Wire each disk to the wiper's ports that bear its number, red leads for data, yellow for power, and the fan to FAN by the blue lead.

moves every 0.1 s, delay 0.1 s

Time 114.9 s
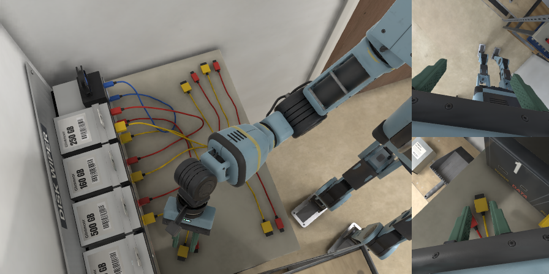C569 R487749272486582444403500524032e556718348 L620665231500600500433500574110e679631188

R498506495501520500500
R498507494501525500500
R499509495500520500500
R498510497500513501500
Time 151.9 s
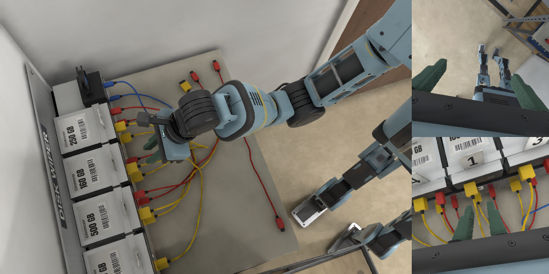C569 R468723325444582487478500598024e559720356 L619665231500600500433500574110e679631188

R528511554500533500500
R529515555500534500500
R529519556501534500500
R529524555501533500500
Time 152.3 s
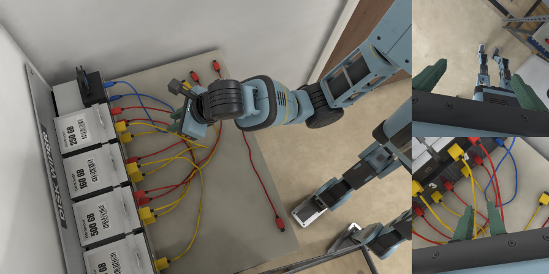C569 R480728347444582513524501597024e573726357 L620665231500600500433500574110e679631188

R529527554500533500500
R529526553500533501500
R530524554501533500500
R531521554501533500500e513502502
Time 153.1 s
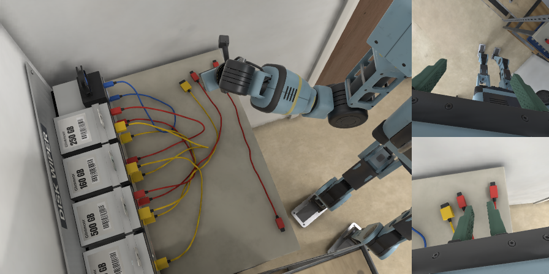C569 R506747394478582553592500538024e590730360 L619665231500600500433500574110e679631188

R506504510501502500500
hold
hold
hold
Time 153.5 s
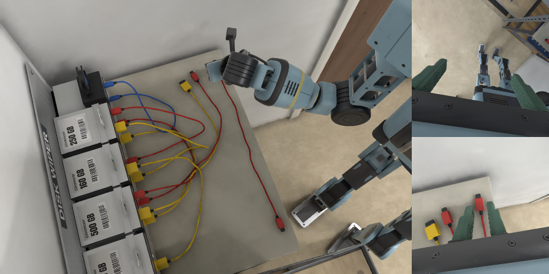C569 R509750400481582555595500533024e592731361 L620665231500600500433500574110e679631188

hold
R499502501
R498505503
R497508505499501500500
R497511506
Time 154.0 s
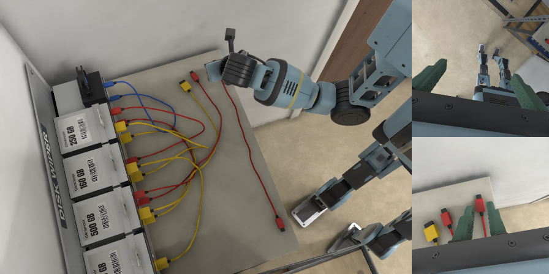C569 R509751401481582555595500533024e592731361 L620665231500600500433500574110e679631188

R497511504
R499509503
R500507502
R500505501
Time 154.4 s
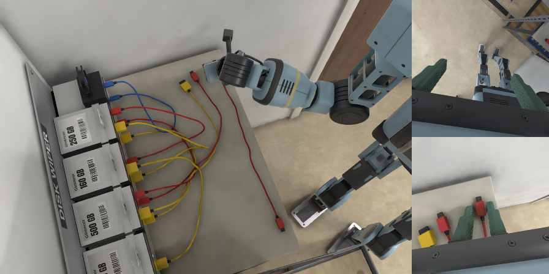C569 R508755402482582554595500532024e592731362 L619665231500600500433500574110e679631188

hold
hold
hold
R500500500500500499476
hold
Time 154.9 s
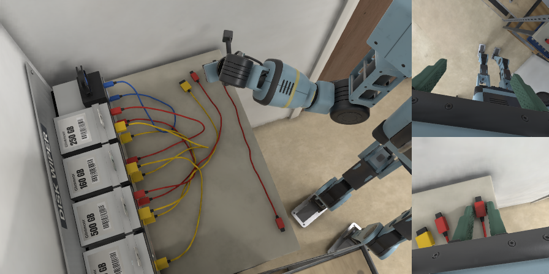C569 R508756402482582554595500532023e592731362 L620665231500600500433500574110e679631188

hold
hold
R500497500
R500492499
R499483497500498500500
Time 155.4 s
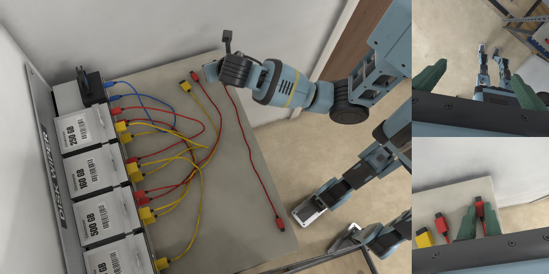C569 R508756402482582554595500532015e591731362 L619665231500600500433500574110e679631188

R498471493500494500500
R496460488500490500500e493500506
R494452482500485500500e489499509
R492453477500480500500
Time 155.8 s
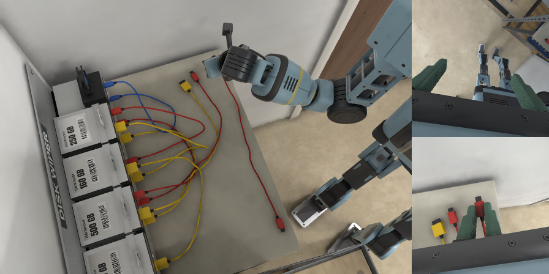C569 R507744399477582552592500540015e589730363 L619665231500600500433500574110e679631188

R491460473500477500500
R492473470500474499500
R491486466500471499500
R490495464500469500500
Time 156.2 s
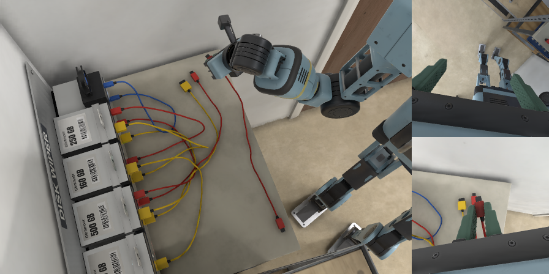C569 R503726388461582541572500569015e585730366 L620665231500600500433500574110e679631188

R490499462500468500500
R491501461500468500500e504500513
R492501462499468500500
R492501461499468500500
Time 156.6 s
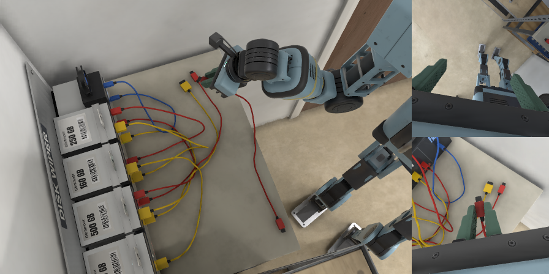C569 R499725371446582519532499595015e587730370 L620665231500600500433500574110e679631188

R492500459500468500500
R492501456500471499500
R491500452499475500500
R491500448499483500500
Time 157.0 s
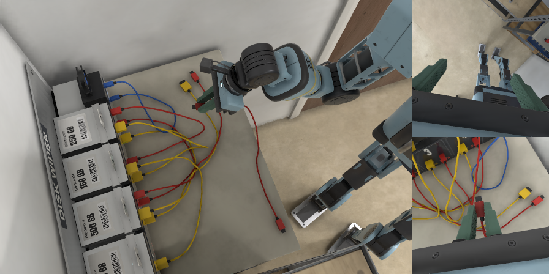C569 R496725353444582492485499599015e584729374 L620665231500600500433500574110e679631188

R490501445500491500500
R489501443500496500500
R488500442
R488499442
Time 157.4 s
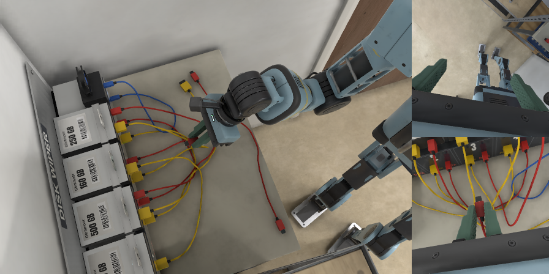C569 R492725329446582482468500595015e576728366 L620665231500600500433500574110e679631188

R488499442
R489500443
R489503444
R490512448
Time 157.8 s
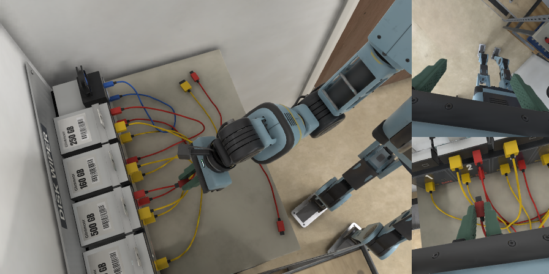C569 R487725303446582482468500595015e569724349 L619665231500600500433500574110e679631188

R491524455
R492535463
R492542471
R490540479
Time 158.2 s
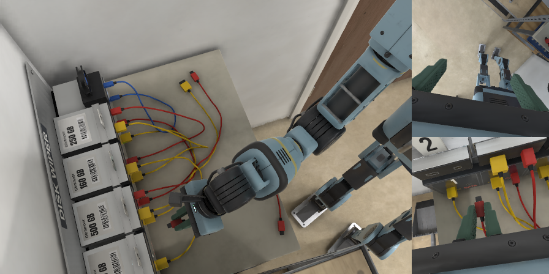C569 R483734282446582482468499595015e567720338 L620665231500600500433500574110e679631188

R487531485
R486519491
R489510496
R493504499
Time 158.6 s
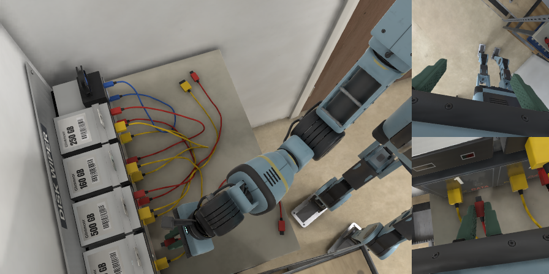C569 R478748275446582482467500595015e565718335 L619665231500600500433500574110e679631188

hold
hold
hold
R498498501500500501500
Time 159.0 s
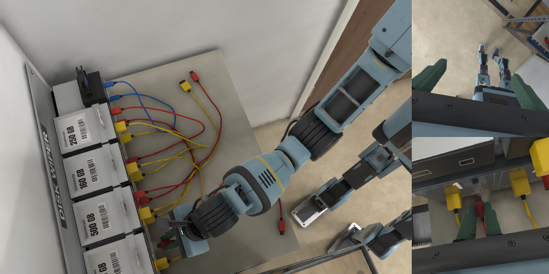C569 R476749274446582481468500595015e564717334 L620665231500600500433500574110e679631188

R496496501499500502500
R495497501
R496499500
R495501499
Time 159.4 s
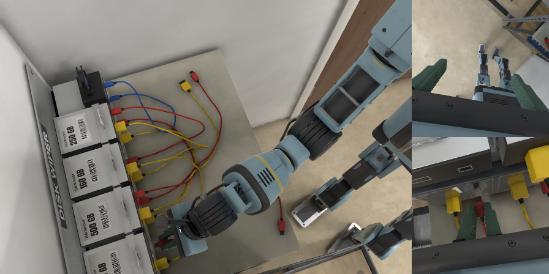C569 R474748275445581481468500595015e563717334 L620665231500600500433500574110e679631188

R493502499
R492502499
R491501498
R489502497
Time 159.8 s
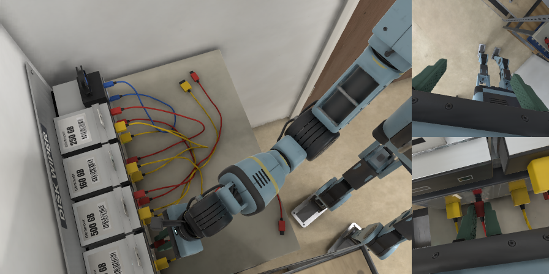C569 R472748274445581481467500595015e561716334 L620665231500600500433500574110e679631188

R487502497
R485502496
R486503496
hold
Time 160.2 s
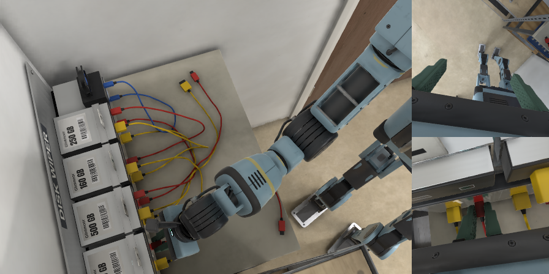C569 R470748273446582481467500595015e559714332 L620665231499600500433500574110e679631188

R486503497
hold
hold
R492502498
R498501500
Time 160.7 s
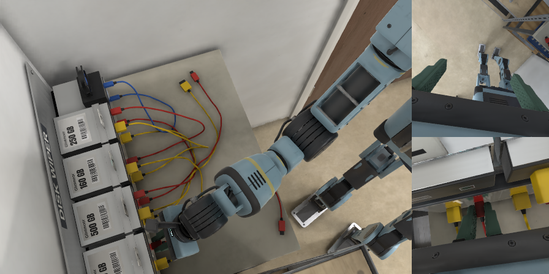C569 R470748273446582481467500595015e559714332 L621665232499600500433500574110e679631188

R500501500
R501501501
hold
hold
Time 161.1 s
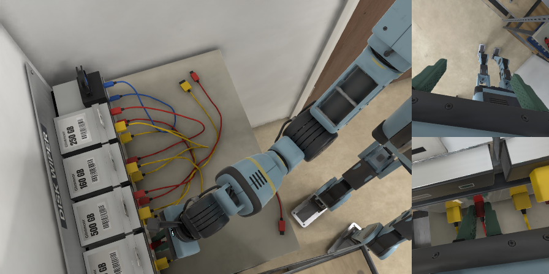C569 R470748273445581481467500595015e560715333 L619665231500600500433500574110e679631188

hold
R501501501501500500510
hold
R501500500
hold
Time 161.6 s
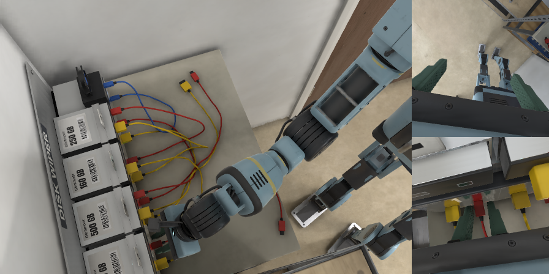C569 R471749274445581481468500595025e560715333 L620665231500600500433500574110e679631188

hold
R502496501
R504491501
R508483502
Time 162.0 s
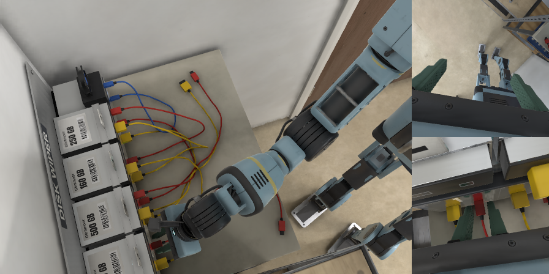C569 R471747274445581481468500595025e561715333 L619665231500600500433500574110e679631188

R511474503
R515466505
R519462506500499500500
R526465506500495499500
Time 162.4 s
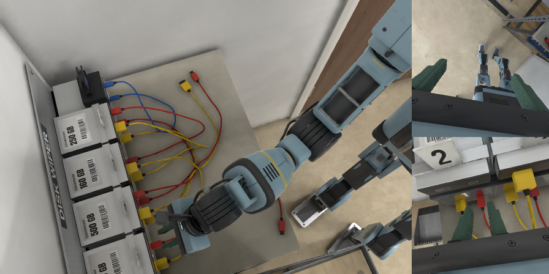C569 R477735276444581481467500594025e563717334 L619665231500600500433500574110e679631188

R533472506500489499500
R542487506500480499500
R551501507501474499500
R555514507501471499500
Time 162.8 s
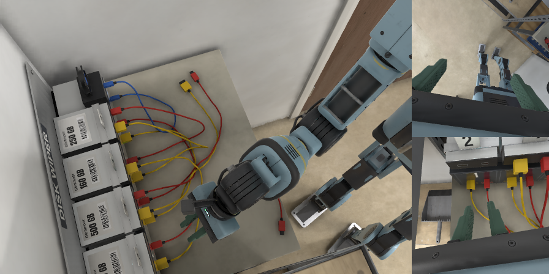C569 R493725279451581469447500585025e568721338 L619665231500600500433500574110e679631188

R555522507501470499500
R555528507500469499500
R554529508500470499500
R556528509500470499500
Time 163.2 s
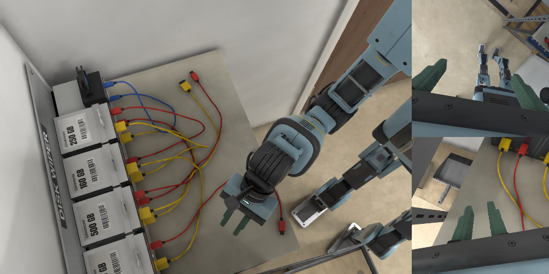C569 R517735282469582451415500553025e579728355 L620665231500600500433500574110e679631188

R557525509500470499500
R555523509501473499500
R550519509501478499500
R537514507500486499500e516498521
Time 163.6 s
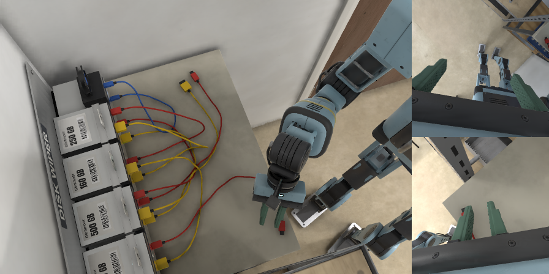C569 R541745287491582444401500515025e588730373 L620665231500600500433500574110e679631188

R524509505500493499500e514499512
R511504502500497500500
hold
hold
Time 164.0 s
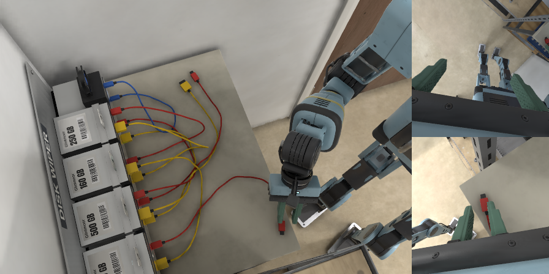C569 R550748289497582443400500504025e593729380 L620665231500600500433500574110e679631188

hold
hold
R498502499
R497505498
R496508498499499500500
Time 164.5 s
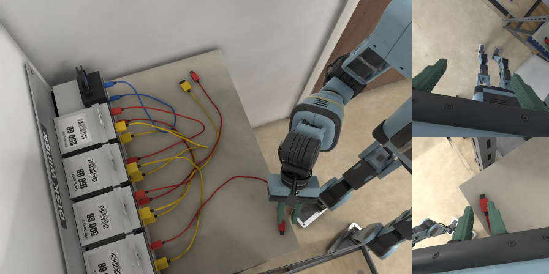C569 R549749288497582443400500504025e593729380 L620665231500600500433500574110e679631188

R496511497
R497511498
R499509498
R500506499
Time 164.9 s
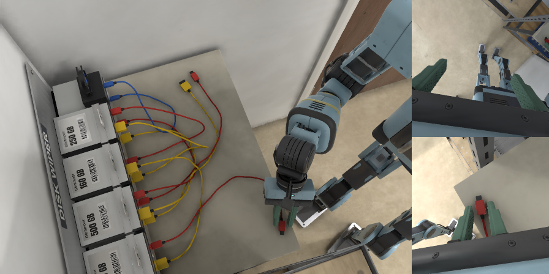C569 R548753287498582443400500503025e592729380 L619665231500600500433500574110e679631188

R500504499
hold
hold
hold
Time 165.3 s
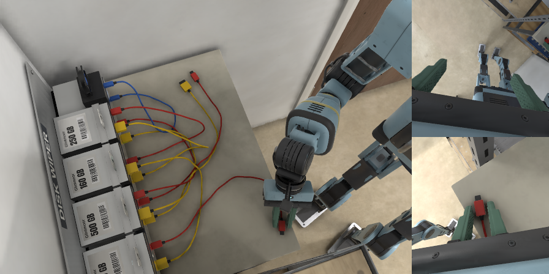C569 R548755287498582443400500503025e592729380 L619665231500600500433500574110e679631188

R500500500500500500475
hold
hold
hold
